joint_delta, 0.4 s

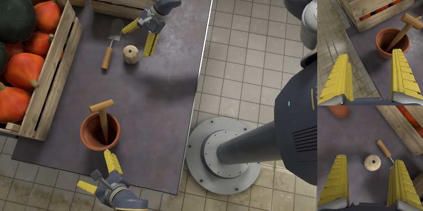R joints 63 77 -96 108 -117 21 -7, 549 -421 865, 57 39 -73, 63 -77 8, 110. L joints 34 24 -33 106 -163 81 -22, 679 92 936, 59 -49 -64, -64 -77 0, 105. Camera 464 106 1808, -1 -26 -97, -100 2 0

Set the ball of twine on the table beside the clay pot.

R464491476426797376302500 L500500500500500500500499
